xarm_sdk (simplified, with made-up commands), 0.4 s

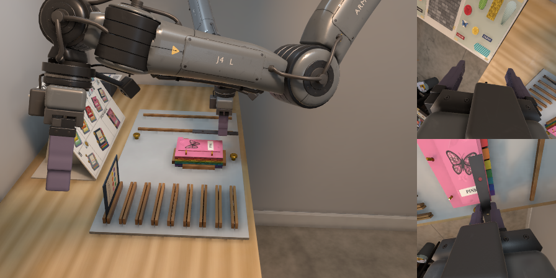R 110 -211 914, 0 0 -100, -46 -89 -1, 21. L 635 266 1177, 25 28 -93, -12 -94 -31, 94. Base. Camera 657 779 1496, -39 -78 -48, -90 43 4
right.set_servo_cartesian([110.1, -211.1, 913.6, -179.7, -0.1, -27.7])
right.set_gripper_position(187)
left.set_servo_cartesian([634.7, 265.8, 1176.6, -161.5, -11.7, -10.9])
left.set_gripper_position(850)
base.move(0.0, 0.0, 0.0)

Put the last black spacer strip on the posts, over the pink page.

right.set_servo_cartesian([182.2, -157.9, 903.2, -180.1, -0.2, -26.7])
right.set_gripper_position(0)
left.set_servo_cartesian([634.7, 265.9, 1176.9, -161.5, -11.7, -10.9])
base.move(0.0, -0.1, 0.0)
